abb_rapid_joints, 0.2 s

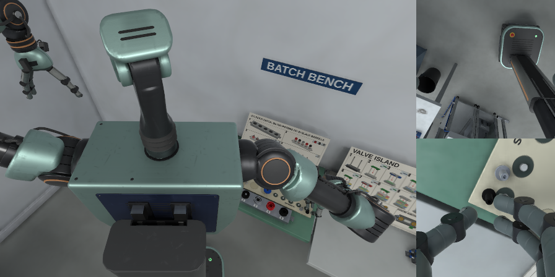R joints -34 60 78 68 -50 -16, 226 -597 856, 0 0 -100, 100 4 0, 15, tips 0 -17 145, 12 16 147, -12 15 146. L joints 18 131 117 -46 90 -70, 338 391 1446, 0 0 -100, 0 -100 0, 126, tips 0 75 145, 12 -74 147, -12 -74 147. Torso joints 903. Base. Camera -235 -92 1882, 66 0 -75, 0 -100 1
T_ROB_R: MoveAbsJ [-34.3,59.7,77.9,67.9,-50.4,-15.8], vmax, fine, tool0;
T_ROB_R: g_MoveTo 15.0;
T_ROB_R: Set_thumb [0.0,-16.7,145.3];
T_ROB_R: Set_index [11.5,15.7,147.0];
T_ROB_R: Set_middle [-11.5,15.2,146.5];
T_ROB_L: MoveAbsJ [18.0,131.3,116.8,-45.5,89.6,-70.2], vmax, fine, tool0;
T_ROB_L: g_MoveTo 126.1;
T_ROB_L: Set_thumb [0.0,75.2,145.4];
T_ROB_L: Set_index [11.5,-74.1,146.5];
T_ROB_L: Set_middle [-11.5,-74.1,146.5];
Set_torso [902.5];
Set_base [0.0,0.0,0.0];

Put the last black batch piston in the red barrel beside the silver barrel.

T_ROB_R: MoveAbsJ [-33.3,59.0,77.2,67.3,-51.0,-16.3], vmax, fine, tool0;
T_ROB_R: g_MoveTo 15.4;
T_ROB_R: Set_thumb [0.0,-16.4,145.2];
T_ROB_R: Set_index [11.5,16.9,147.1];
T_ROB_R: Set_middle [-11.5,15.3,147.0];
Set_base [0.0,0.1,0.0];
